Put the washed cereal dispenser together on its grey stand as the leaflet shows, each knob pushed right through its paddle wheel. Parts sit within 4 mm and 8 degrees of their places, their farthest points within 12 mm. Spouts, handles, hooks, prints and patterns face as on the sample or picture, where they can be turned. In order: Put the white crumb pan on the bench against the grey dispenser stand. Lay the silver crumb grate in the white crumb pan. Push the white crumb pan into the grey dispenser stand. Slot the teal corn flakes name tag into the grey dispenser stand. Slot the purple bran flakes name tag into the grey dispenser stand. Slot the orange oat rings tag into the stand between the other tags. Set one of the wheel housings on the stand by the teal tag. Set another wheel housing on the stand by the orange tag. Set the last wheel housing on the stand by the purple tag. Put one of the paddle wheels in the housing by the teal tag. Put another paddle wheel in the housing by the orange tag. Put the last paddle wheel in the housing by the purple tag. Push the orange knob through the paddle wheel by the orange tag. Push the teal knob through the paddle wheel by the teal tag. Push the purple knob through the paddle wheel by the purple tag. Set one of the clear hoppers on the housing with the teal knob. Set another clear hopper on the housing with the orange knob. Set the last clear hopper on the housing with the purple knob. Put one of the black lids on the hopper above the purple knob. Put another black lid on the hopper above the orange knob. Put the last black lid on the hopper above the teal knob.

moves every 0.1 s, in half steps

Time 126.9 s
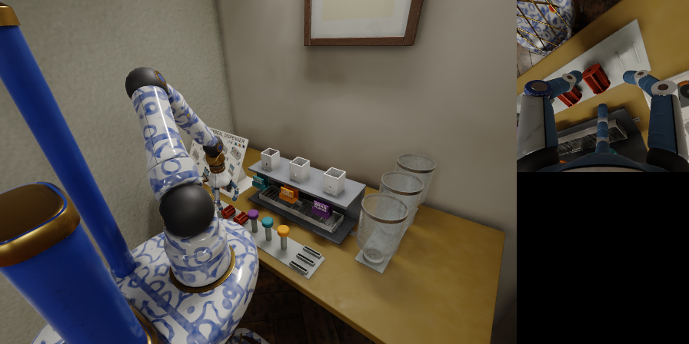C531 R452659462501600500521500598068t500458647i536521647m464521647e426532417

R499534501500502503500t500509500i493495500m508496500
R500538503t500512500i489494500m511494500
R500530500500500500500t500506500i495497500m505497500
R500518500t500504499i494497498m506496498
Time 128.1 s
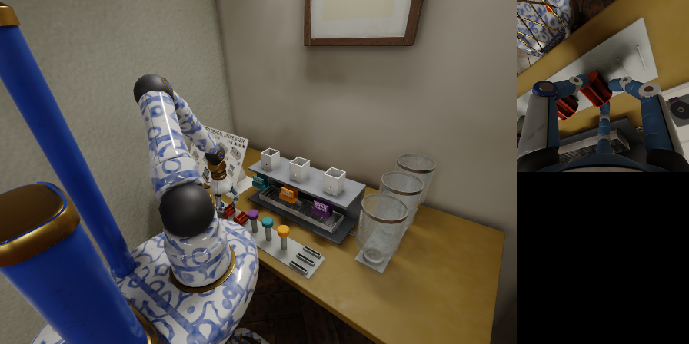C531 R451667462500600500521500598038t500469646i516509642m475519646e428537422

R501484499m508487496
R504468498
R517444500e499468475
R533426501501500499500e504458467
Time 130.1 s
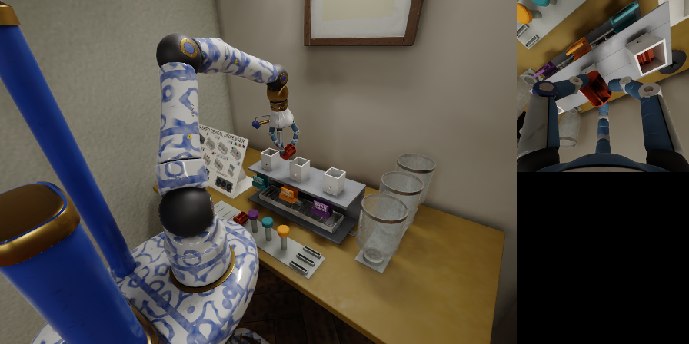C531 R517604466507599508521491597038t500468646i515509642m473517646e455517408

R555512503503500497500
R533512501
R514506500
hold
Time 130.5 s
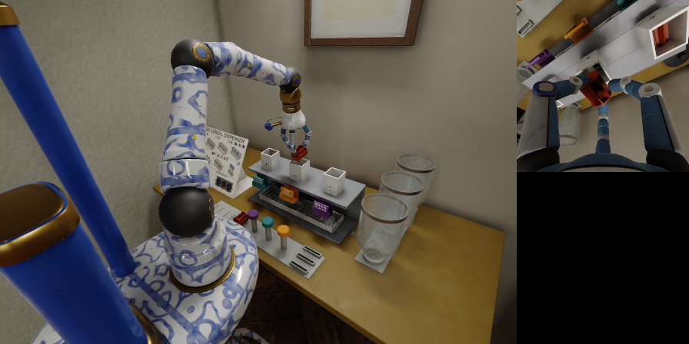C531 R526606466508599509521490597038t500468646i515509642m473517646e460520412

hold
hold
hold
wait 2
R501508501
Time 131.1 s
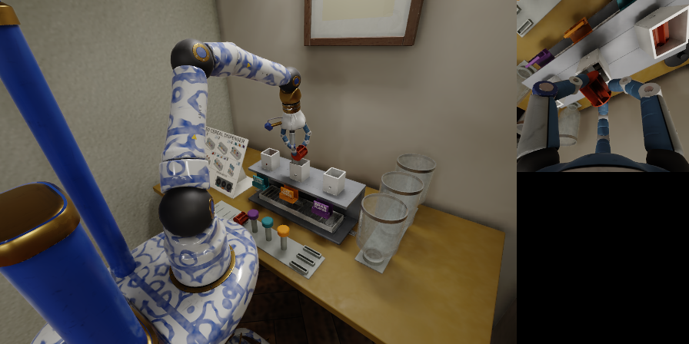C531 R526606466509599509521489597038t500468646i515509642m473517646e460519412

R503516500
R501518499
R499516499
R496510499
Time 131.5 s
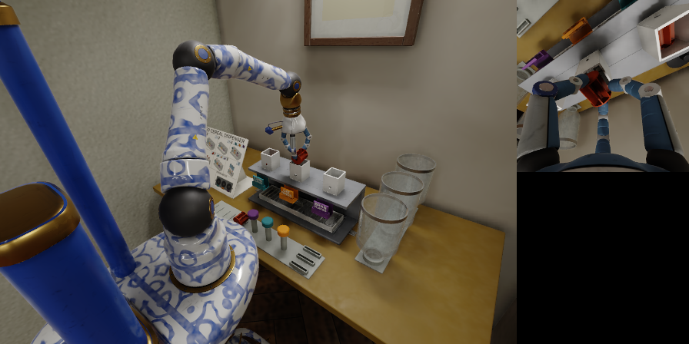C531 R526610466509599509521489597038t500468646i515509642m473517646e460520413

R497506497499500501500
R500510500494500506500
R506518506487502510500
R507526507487502510500
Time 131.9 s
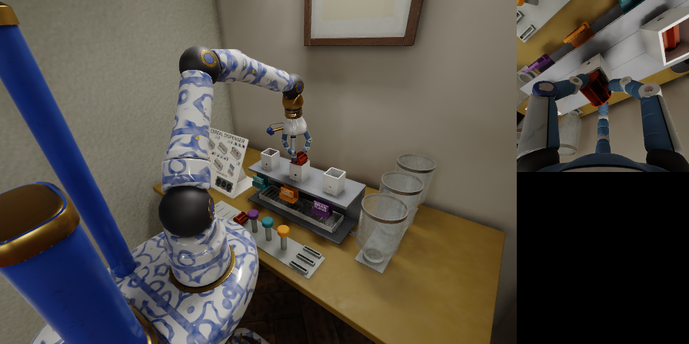C531 R526613466504600503522496597038t500468646i515509642m473517646e462524416

R504528504493500507500
R501516501
hold
R500500500500500500500
hold
Rt500507498m508492497
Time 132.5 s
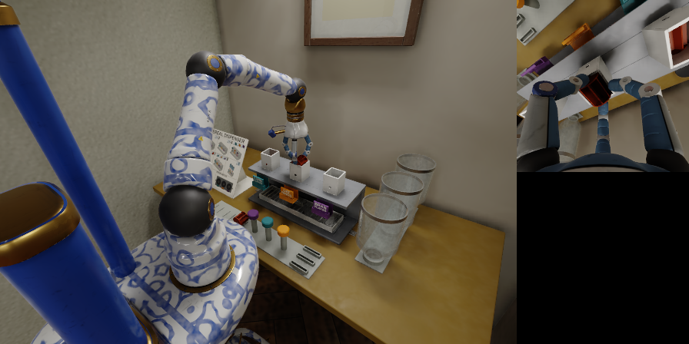C531 R526616467501600501522499598038t500468646i515509642m473517646e465527419

R500498500t500502499m502496499
Rt500499500m499500500
R500498500t500499500i501501500m498500500
Rt500499500i502501500m498501500
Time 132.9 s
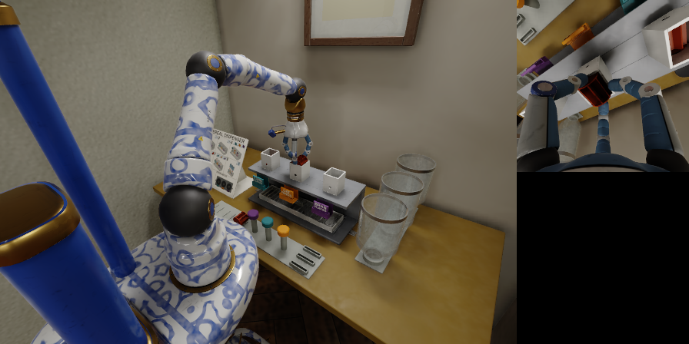C531 R526616467501600501522499598041t500466646i515509642m472518646e465527419

Rt500498500i503502500m498501500
Rt500495500i507504501m496502500
Ri512507503m496501500
Rt500498500i512507503m498500500
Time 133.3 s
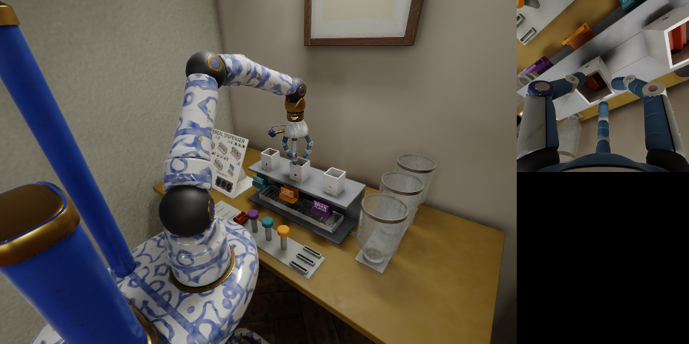C531 R526616467501600501522499598048t500463646i520512643m469519647e465527419

Ri510505503
Ri506503502
R499496499t500497500i506503501m497501500
R487488499t500496500i505503500m496502500
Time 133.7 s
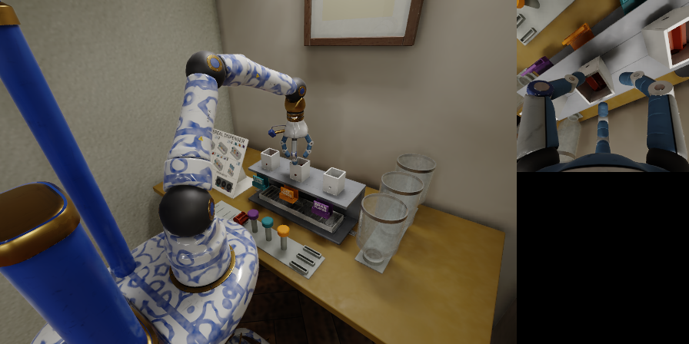C531 R526616467501600501522499598059t500462646i532518646m467519647e465527418

R469478498i504503500
R440472496m498501500
R416476492e441468469
R406502485
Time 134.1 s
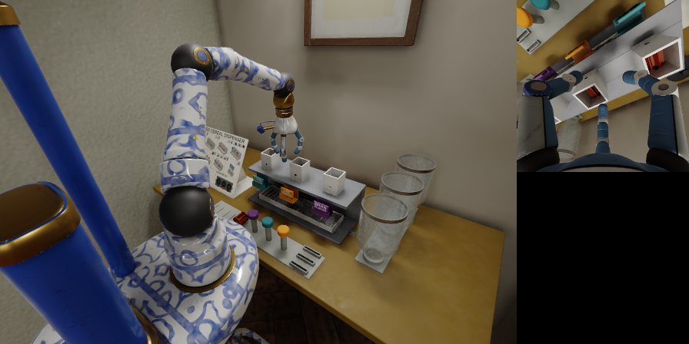C531 R514611466501600501522498598067t500458646i535521646m464521647e456521413

R408532481i501500500
R416554475
R423564470499498501500
R427570469
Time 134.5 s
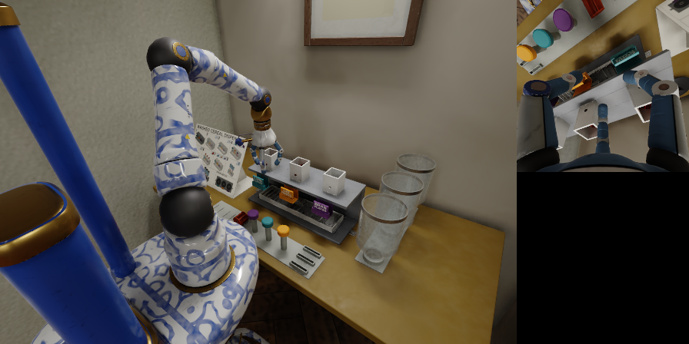C531 R496621461501600501522498598067t500458646i536521646m464521647e447517408

R433574469
R433576469499500501500e469512509
R433576472
R434578476
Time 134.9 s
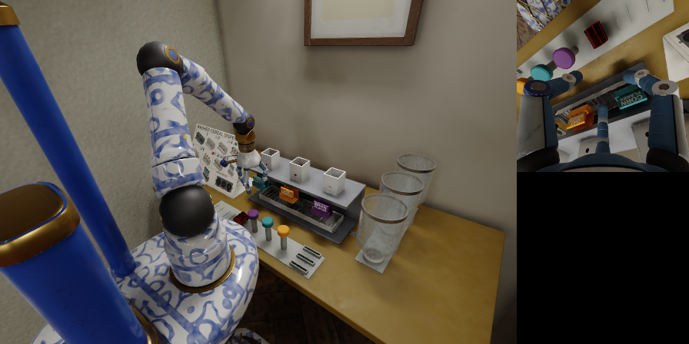C531 R481638454501600501521499598067t500458646i536521646m464521647e440519410

R439578480499500501500
R444576483
R452568484
R466548489
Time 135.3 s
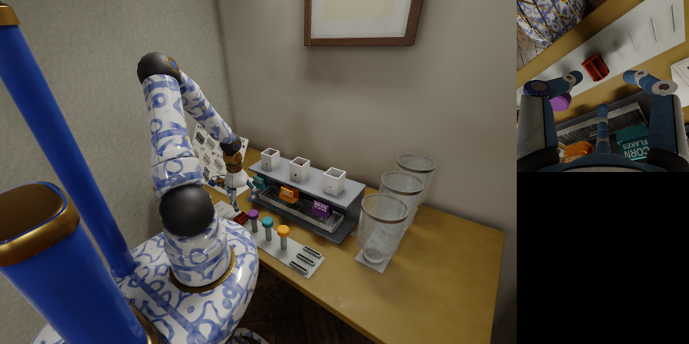C531 R468655451501600500521500598067t500458646i536521646m464521647e437525415

R479530493
R491514497
hold
R500498500
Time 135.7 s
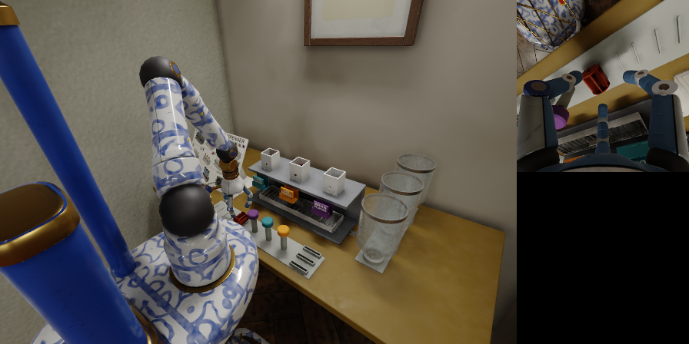C531 R465659450501600500521500598067t500458646i536521646m464521647e437527417

hold
hold
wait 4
R501518499t500505500i495498500m505497500
R503534500t500511500i491495500m510494500e506524523
